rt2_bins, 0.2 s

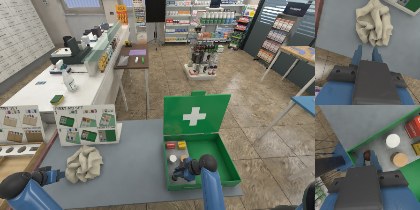R 361 -135 901, 18 47 -86, 93 -36 0, 19. L 368 462 971, 42 7 -90, 17 -99 0, 32. Base. Camera 113 -6 1647, 73 -6 -68, -8 -100 0

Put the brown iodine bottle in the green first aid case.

0 127 128 124 128 128 128 225 128 128 128 128 128 128 167 128 128 128
